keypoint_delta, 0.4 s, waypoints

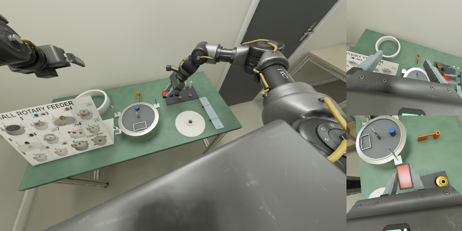R -36 511 509, -60 79 -15, -24 0 97, 35. L -386 240 365, -26 67 69, 94 0 35, 110. Base. Camera 1473, 0 83 56, 100 0 0

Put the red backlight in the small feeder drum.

R436499376492501531508501464 L500500500 B500500500
